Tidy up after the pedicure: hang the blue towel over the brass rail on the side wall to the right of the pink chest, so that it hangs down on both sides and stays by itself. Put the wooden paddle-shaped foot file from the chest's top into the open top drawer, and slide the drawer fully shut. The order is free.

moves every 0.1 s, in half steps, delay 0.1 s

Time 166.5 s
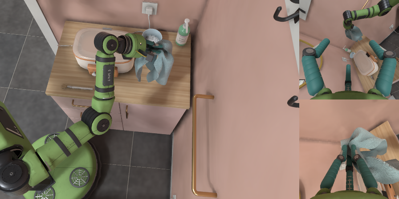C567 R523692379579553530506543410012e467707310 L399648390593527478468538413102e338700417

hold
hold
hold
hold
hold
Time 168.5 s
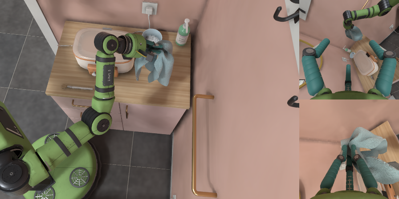C567 R523692379579553530506543410012e467707310 L399648389593527478468538413102e338700417

hold
hold
hold
hold
hold
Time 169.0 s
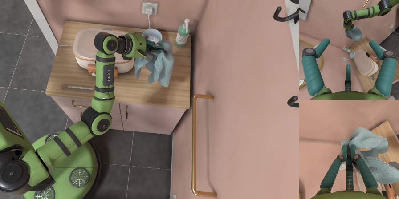C567 R523692379579553530506543410012e467707310 L399648389593527478468538413102e338700417

hold
hold
hold
hold
hold
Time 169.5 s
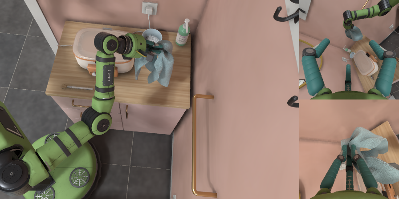C567 R523692379579553530506543410012e467707310 L399648389593527478468538413102e338700417

hold
hold
hold
hold
hold
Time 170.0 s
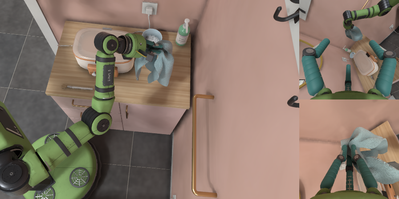C567 R523692379579553530506543410012e467707310 L399648389593527478468538413102e338700417

hold
hold
hold
hold
hold
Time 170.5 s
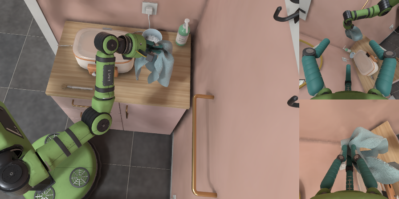C567 R523692379579553530506543410012e467707310 L399648389593527478468538413102e338700417

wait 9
R497488489
R494474477498504499500
R490452451499508497500
R487432432499510497500
R483416414501512498500
R481410408501512498500e518466483
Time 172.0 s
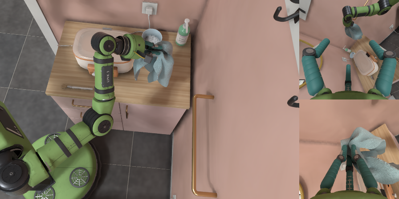C567 R521684371581552528504543410012e470705307 L399648390593527477468538413102e338700417

R484420416501512498500e515468485
R487432432e508470493
R489440444499508497500e490482515
R488442446499508497500e456496553
R487434432499510497500e432492577
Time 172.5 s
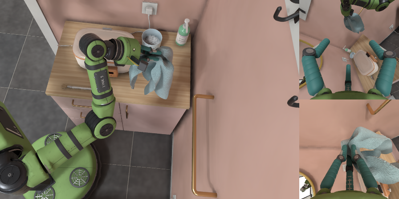C567 R519668355583551524500543410012e470700308 L399648389593527478468538413102e338701417

R488426416499512497500e427476577
R497422401499514497500e449460552
R508422391499514497500e473446524
R522424387500514496500e497442501
R532426385500512496500e513438484
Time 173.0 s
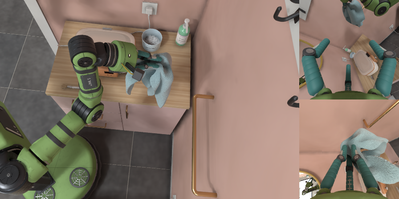C567 R518653337585549519495544410012e461692317 L398648390594527478468538413102e338701417

R536428386499510493500e525442470
R537428384499510493500e530440461
R536428386500510491500
R538428387501510494500
R539430389501510494500
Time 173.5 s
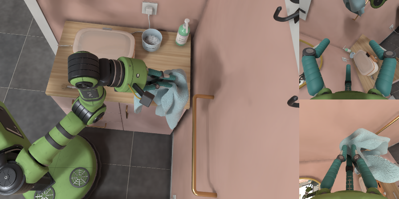C567 R525639316588546515492544411012e465682312 L399648390593527478468538413102e338701417

R543438398501508494500
R552454416
R563472438500506496500
R575494461
R584508479500504500500
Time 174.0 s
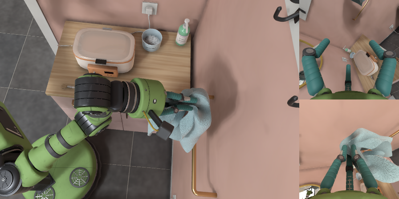C567 R534628296589543511489545411012e471671300 L398648389594527478468538413102e338701417

R588516488
R589518491
R584518491
R577516491
R562512495
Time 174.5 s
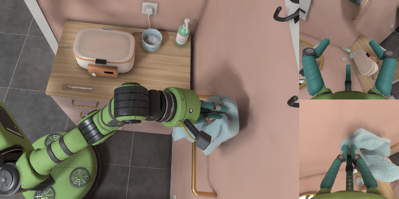C567 R553630293589544510488545411012e475669293 L399648389593527478468538413102e338701417

R542508498500502500500
R523504499
hold
hold
hold
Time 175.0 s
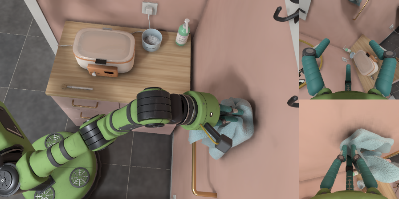C567 R562632292589544510488545411012e476668289 L399648389593527478468538413102e338701417

hold
hold
hold
hold
hold
